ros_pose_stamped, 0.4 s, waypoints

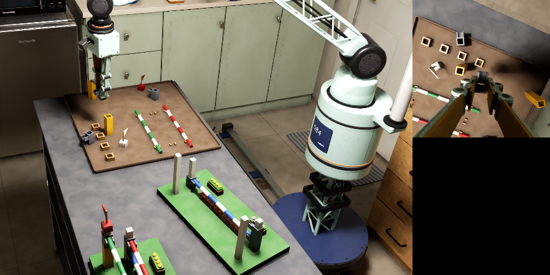R 986 -256 160, 1 -1 -100, 24 -97 1, 23. Base. Camera 1380 1344 1122, -38 -72 -58, -91 41 9
pose: {position: {x: 0.9857, y: -0.2559, z: 0.1604}, orientation: {x: 0.993, y: 0.119, z: 0.004, w: 0.006}}
gripper: {position: 0.0225}
base: {forward: 0.0000, left: 0.0000, turn_left: 0.000}

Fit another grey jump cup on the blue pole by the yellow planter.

pose: {position: {x: 0.9404, y: -0.1349, z: 0.1861}, orientation: {x: 0.942, y: 0.336, z: 0.000, w: 0.001}}
gripper: {position: 0.0138}
base: {forward: -0.0001, left: 0.0000, turn_left: 0.000}
